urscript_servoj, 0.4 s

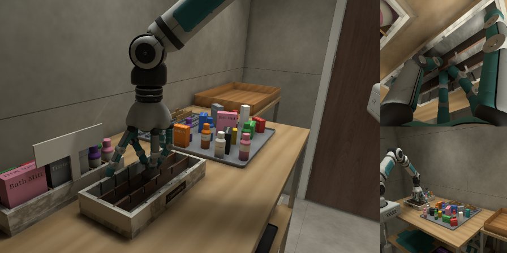R joints -18 51 81 0 48 -151, 654 198 67, 0 0 -100, -98 19 0, 16, tips 0 -16 146, 95 -31 142, 10 12 147, -10 13 147, -95 -31 143. Torso joints 721. Base. Camera 377 707 354, 32 -89 -32, -94 -35 5
servoj([-0.3198, 0.8848, 1.4173, 0.0022, 0.8406, -2.6298])
rq_move(229)
set_thumb([0.000, -0.016, 0.146])
set_index([0.095, -0.031, 0.142])
set_middle([0.010, 0.012, 0.147])
set_ring([-0.010, 0.013, 0.147])
set_little([-0.095, -0.031, 0.143])
set_torso([0.721])
set_base([0.000, 0.000, 0.0000])

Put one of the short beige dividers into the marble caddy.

servoj([-0.3154, 0.7871, 1.4279, 0.0012, 0.9291, -2.6249])
rq_move(228)
set_middle([0.010, 0.013, 0.146])
set_ring([-0.009, 0.013, 0.147])
